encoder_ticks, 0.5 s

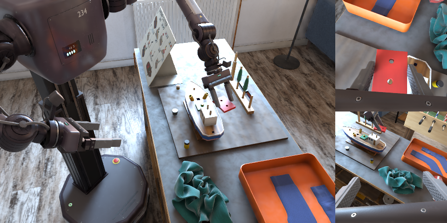R joints -14 64 27 133 -64 20 -136, 407 -177 402, 34 79 -52, 94 -21 28, 110. L joints 83 84 -112 109 -22 -8 -98, 517 336 201, 59 -26 -76, -41 -91 -1, 57. Torso joints 845. Base. Camera 827 -464 945, -43 58 -69, 81 59 -1
1888,2775,2356,3557,1317,2270,498,110,2992,2999,771,3292,1801,1962,938,57,845,0,0,2048

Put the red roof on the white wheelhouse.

1889,2776,2354,3556,1317,2270,499,110,2991,3046,780,3345,1762,2060,793,47,845,0,0,2048
